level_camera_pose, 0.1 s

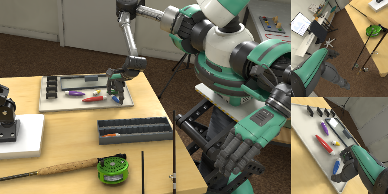R -71 662 1086, 0 100 -1, -61 0 79, 49, tips 15 3 125, 15 91 125, 6 44 74, -10 40 66, -21 39 59. L 258 460 524, 0 100 -1, 88 0 48, 96, tips 15 12 123, 21 -106 124, 4 -106 125, -13 -107 122, -28 -104 102. Base. Camera 1428, 4 52 86, 100 -9 0
R482666521500600499439500579049t500500500i500500500m500500500r500500500l500500500 L564615381500600499588500548096t500500500i500500500m500500500r500500500l500500500 B500500500

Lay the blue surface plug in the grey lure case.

R482666522500600499439500579049m500500499
